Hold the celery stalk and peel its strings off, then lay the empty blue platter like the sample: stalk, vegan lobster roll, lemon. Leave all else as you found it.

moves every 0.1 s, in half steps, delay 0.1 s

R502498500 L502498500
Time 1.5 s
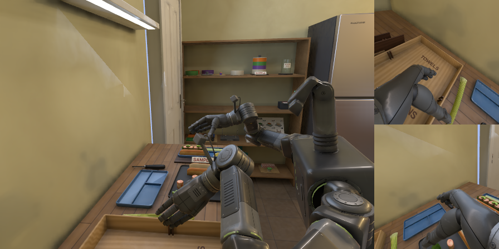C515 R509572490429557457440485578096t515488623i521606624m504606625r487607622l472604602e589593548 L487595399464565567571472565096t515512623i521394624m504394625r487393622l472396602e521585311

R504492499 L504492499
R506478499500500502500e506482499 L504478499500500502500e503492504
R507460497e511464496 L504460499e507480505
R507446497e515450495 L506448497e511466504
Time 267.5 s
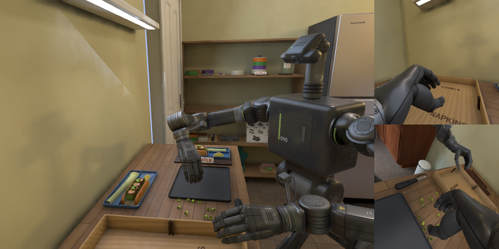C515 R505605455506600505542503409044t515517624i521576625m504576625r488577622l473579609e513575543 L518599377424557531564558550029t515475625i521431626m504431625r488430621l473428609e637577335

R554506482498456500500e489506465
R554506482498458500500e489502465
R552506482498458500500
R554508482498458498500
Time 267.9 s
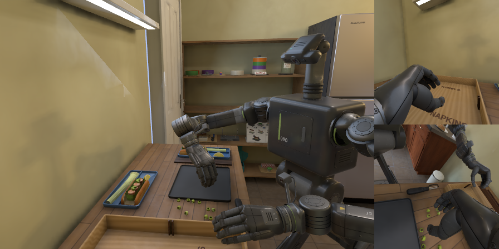C515 R514606452504600506564502423044t515517624i521576625m504576625r488577622l473579609e512576538 L518599377424557531564558550029t515475625i521431626m504431625r488430621l473428609e637577334

R552508482498458500500
R554508482496458501500
R552506482496458501500
R552508484498458500500
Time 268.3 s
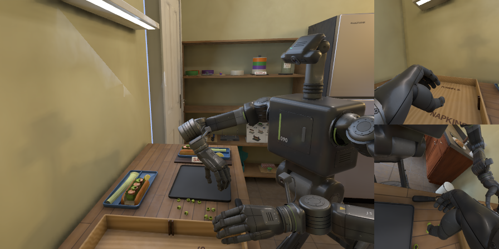C515 R525608447502600505583501445044t515517624i521576625m504576625r488577622l473579609e510578530 L518599377424557531564558550029t515475625i521431626m504431625r488430621l473428609e637577334

R554508484498458500500
R554506482498458500500
R552506482498458498500
R548506485498462498500
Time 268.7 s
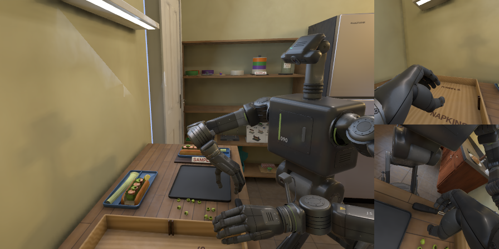C515 R535610444500600504596501471044t515517624i521576625m504576625r488577622l473579609e510580519 L518599377424557531564558550029t515475625i521431626m504431625r488430621l473428609e637577334

R544506487498466500500
R533504492498474500500
R521502494498482500500
R510500498
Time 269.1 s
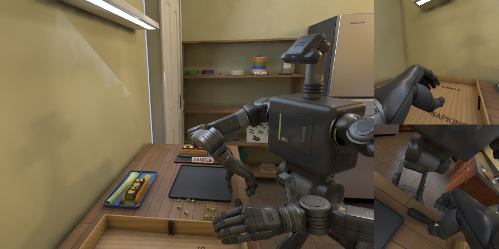C515 R544611440500600502600500496044t515517624i521576625m504576625r488577622l473579609e511582509 L518599377424557531564558551029t515475625i521431626m504431625r488430621l473428609e637577334

hold
hold
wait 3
R499498504
hold
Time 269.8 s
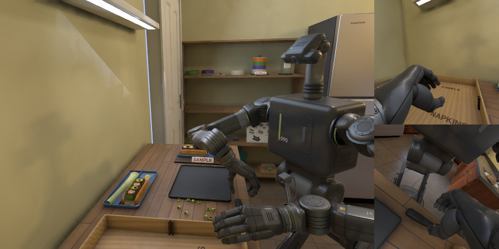C515 R545611440500600502600500498044t515517624i521576625m504576625r488577622l473579609e511582509 L518599377424557531564558550029t515475625i521431626m504431625r488430621l473428609e637577334

hold
hold
R500510502
R500524502
R502546502500502500500
